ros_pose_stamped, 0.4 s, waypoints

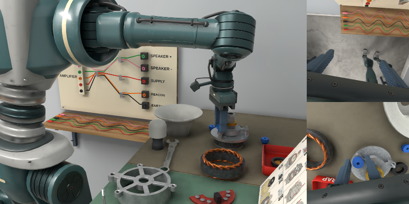R 391 -425 83, 1 0 -100, 78 62 1, 33. L 442 372 251, 0 0 -100, 0 -100 0, 110. Base. Camera -543 -737 481, 81 49 -31, 51 -86 -2
right_pose: {position: {x: 0.3908, y: -0.4246, z: 0.0828}, orientation: {x: 0.434, y: 0.901, z: 0.001, w: 0.005}}
right_gripper: {position: 0.0335}
left_pose: {position: {x: 0.4423, y: 0.3717, z: 0.2509}, orientation: {x: 1.000, y: 0.000, z: 0.000, w: 0.000}}
left_gripper: {position: 0.1100}
base: {forward: 0.0000, left: 0.0000, turn_left: 0.000}

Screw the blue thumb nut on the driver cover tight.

right_pose: {position: {x: 0.3910, y: -0.4246, z: 0.0832}, orientation: {x: 0.075, y: 0.997, z: -0.001, w: 0.002}}
right_gripper: {position: 0.0204}
left_pose: {position: {x: 0.4424, y: 0.3718, z: 0.2509}, orientation: {x: 1.000, y: 0.000, z: 0.000, w: 0.000}}
base: {forward: 0.0000, left: 0.0001, turn_left: 0.000}
